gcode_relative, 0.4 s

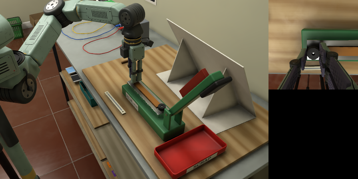R 580 -249 111, 0 0 -100, -39 -92 0, 25. Camera -28 -731 638, 62 49 -61, 60 -80 -3

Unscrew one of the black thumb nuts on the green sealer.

G91 G1 X-0.3 Y0.2 Z0.2 A0.0 B0.0 C47.7 S21.3
